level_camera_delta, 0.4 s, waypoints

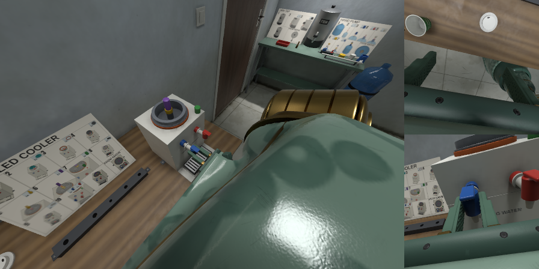R -35 470 269, -78 -1 62, 62 0 78, 25. L -455 323 -248, -1 100 1, 61 0 79, 110. Base. Camera 671, 0 80 60, 100 0 0

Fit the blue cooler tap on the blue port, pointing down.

R491500508500500501490 L500500500 B500500500
